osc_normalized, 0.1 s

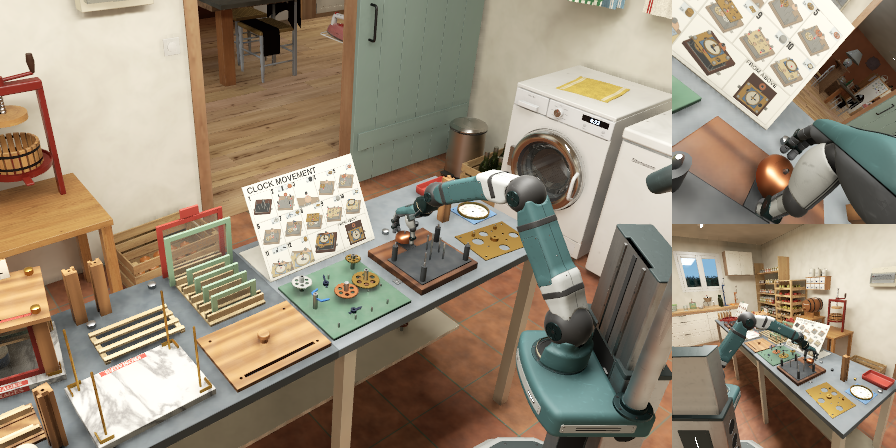R 403 -548 57, 0 0 -100, 51 -86 1, 69, tips 15 5 125, 21 88 126, 4 88 125. Base. Camera 703 1196 1186, -4 -85 -53, -100 2 3

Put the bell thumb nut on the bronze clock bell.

[0.000, -0.001, 0.086, 0.000, 0.000, 0.000, -0.43, 0.000, 0.000, 0.000, 0.000, 0.000, 0.000, 0.000, 0.000, 0.000, 0.000, 0.000, 0.000]
